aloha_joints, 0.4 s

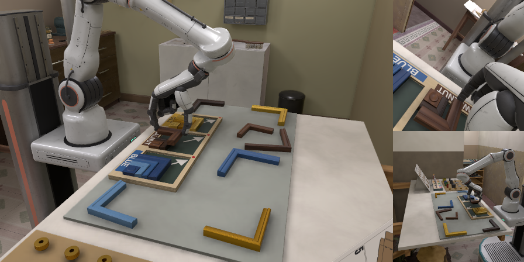R joints 3 12 106 -46 126 133, 413 -43 65, -2 0 -100, -100 0 2, 49, tips 22 18 177, 21 114 178, 9 64 89, -15 61 80, -31 60 72. Torso joints 389. Base. Camera 767 -878 472, -28 86 -42, 95 31 0
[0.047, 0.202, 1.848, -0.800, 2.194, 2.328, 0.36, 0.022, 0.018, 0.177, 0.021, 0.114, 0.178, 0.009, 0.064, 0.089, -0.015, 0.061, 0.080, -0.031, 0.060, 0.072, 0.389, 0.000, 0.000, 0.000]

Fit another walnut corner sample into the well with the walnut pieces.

[0.048, 0.219, 1.848, -0.797, 2.186, 2.344, 0.25, 0.023, 0.034, 0.175, 0.023, 0.099, 0.177, 0.009, 0.063, 0.089, -0.015, 0.061, 0.079, -0.031, 0.060, 0.072, 0.389, 0.000, 0.000, 0.000]
